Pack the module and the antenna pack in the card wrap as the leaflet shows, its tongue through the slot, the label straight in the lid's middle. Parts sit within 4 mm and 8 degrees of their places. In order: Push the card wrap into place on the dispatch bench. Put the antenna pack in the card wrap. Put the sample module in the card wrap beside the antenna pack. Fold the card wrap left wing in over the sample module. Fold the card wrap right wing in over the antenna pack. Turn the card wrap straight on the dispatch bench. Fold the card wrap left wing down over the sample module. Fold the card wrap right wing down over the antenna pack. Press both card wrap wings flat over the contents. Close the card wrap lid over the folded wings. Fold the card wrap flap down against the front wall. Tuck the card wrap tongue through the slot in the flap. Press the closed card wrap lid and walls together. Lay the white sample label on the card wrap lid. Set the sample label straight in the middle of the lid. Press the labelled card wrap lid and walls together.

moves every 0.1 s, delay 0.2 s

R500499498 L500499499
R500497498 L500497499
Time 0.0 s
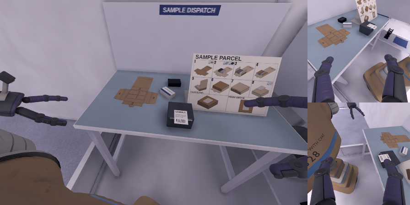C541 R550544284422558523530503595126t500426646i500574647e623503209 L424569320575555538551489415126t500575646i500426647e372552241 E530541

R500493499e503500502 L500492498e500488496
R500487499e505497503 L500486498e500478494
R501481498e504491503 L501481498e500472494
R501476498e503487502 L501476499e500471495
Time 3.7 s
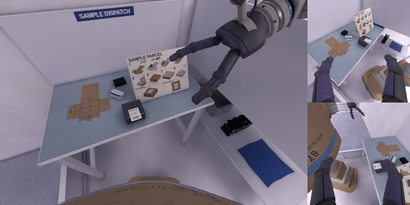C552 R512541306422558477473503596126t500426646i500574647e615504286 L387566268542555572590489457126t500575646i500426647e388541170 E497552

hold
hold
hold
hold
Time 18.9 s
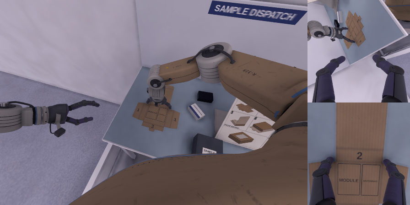C557 R507658348507596527596500473126t500427646i500572646e545559323 L434613311564564542446577464070t500544647i500457647e366554232 E482557

R485500482499493500500t500501500
R483500481500493500500i500498501
R482500480500493500500
R483500480500493500500
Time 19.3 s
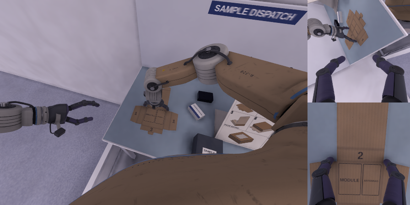C557 R502658343505596527598500480126t500428646i500573646e543559322 L434613311564564542446577464070t500544647i500457647e366554232 E482557

R483500480500493500500i500497501
R483500480500493500500i500496502
R484500480499493500500
R487500483499494500500i500495502
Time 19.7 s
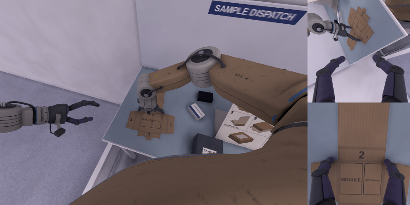C557 R495658336503596528599500489126t500428646i500573646e537560319 L434613311564564542446577464070t500544647i500457647e366554232 E482557

R491500488i500494502
R496500493500498500500t500501501
hold
R500500497i500494502
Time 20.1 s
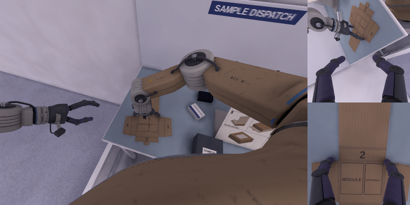C557 R489658330501596528600500496126t500428646i500573646e533561317 L434613311564564542446577464070t500544647i500457647e366554232 E482557

hold
Ri500493501
hold
R502498498t500505500i500491501
R509487498499499500500t500511499i500486500
R518475500499497500500
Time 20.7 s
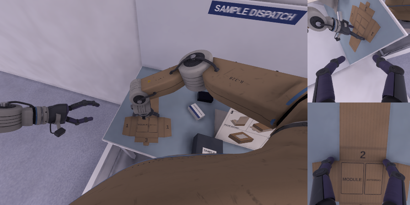C557 R488658329501596528600500497125t500429646i500570646e532561316 L434613311564564542446577464070t500544647i500457647e366554232 E482557

R530468502499494500500t500508500i500489500
R541468503498492499500t500506500i500488500
R549472504497491499500t500506500i500488500
R552477505497490499500t500506500i500495500e552477516
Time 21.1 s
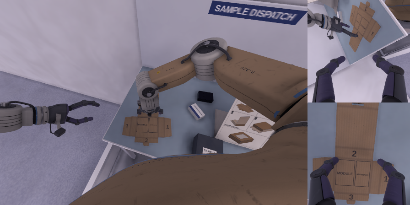C557 R497648329499596527600500503097t500441646i500555647e540555322 L434613311564564542446577464070t500544647i500457647e366554232 E482557

R553482505497490499500t500508500i500495500
R554485504497490498500t500508500
R555489504497490499500t500502500i500499500
R555493504498490499500t500506500i500484498
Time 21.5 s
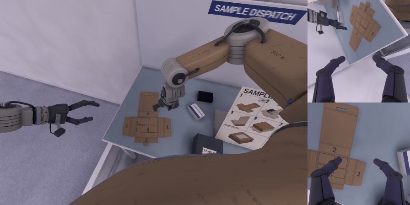C557 R518640332496597523599499517078t500450646i500545647e561546329 L434613311564564542446577464070t500544647i500457647e366554232 E482557

R556496504498490499500t500502500i500499500
R555499504498490499500t500503500
R555503505498490500500t500501500
R553508504498490500500
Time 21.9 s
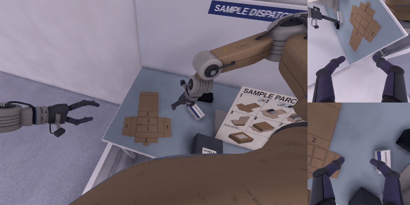C557 R540637334495598520595499531067t500455646i500538646e587542327 L434613311564564542446577464070t500544647i500457647e366554232 E482557

R544513503498491500500
R531515502499493500500
R518510501499496500500
R508504500
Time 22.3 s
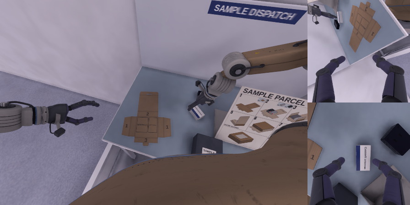C557 R560642336492598516590500544070t500456646i500543647e609542316 L433613311564564542446576464070t500544647i500457647e365554232 E482557

hold
hold
hold
hold
hold
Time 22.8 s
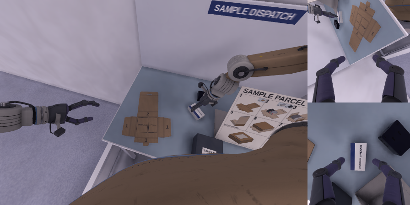C557 R563644336492599515589500546070t500456646i500543647e612543313 L434613311564564542446576464070t500544647i500457647e365554232 E482557

R499498499
hold
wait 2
R499509499e494504504 L500499498
R499519500e491508506
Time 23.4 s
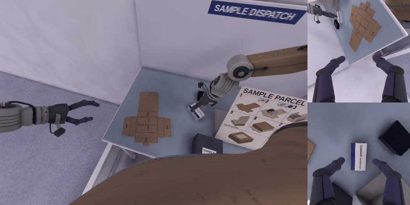C557 R563644336492599515589500546070t500456646i500543647e612543313 L434613311564564542446576464070t500544647i500457647e365554232 E482557

R500523500
R501521499t500505500i500495500
R500516499 L500499499
R500511499t500505500i500495500 L500499499
